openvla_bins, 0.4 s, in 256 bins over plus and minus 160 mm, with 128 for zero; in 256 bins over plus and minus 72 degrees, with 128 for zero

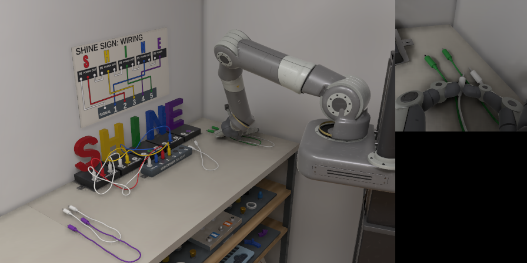R 142 4 1992, -13 20 97, 94 -28 19, 4, tips 0 -14 160, 30 126 155, 0 13 159, -30 128 154. Base. Camera 804, -1 -92 -40

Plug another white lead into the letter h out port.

128 120 124 128 128 128 0 128 128 128 128 128 128 128 128 128 128 127 129 128 128 128
